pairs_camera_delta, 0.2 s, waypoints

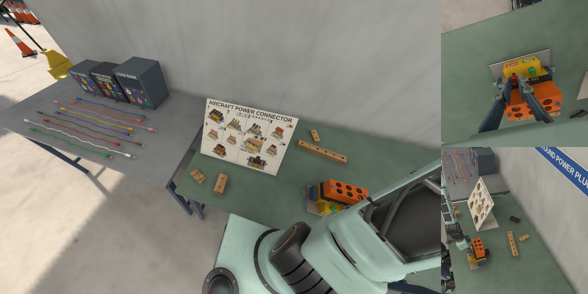R 505 245 561, 8 37 93, -94 -27 19, 18. Base. Camera 699, 0 -59 -81

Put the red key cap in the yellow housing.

position x=-1 y=+2 z=+1 grip=-18 | base forward=+0 left=+0 turn_left=+0.0
